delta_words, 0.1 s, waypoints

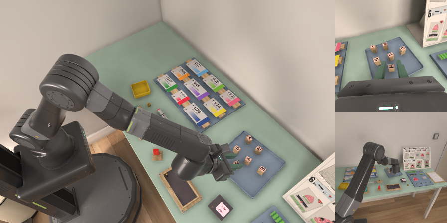R 154 778 324, 74 62 26, 33 0 -94, 30. Base. Camera 1651, -9 81 58, 99 11 0

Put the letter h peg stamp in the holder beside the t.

R away 1 tipaway 0 B500501500
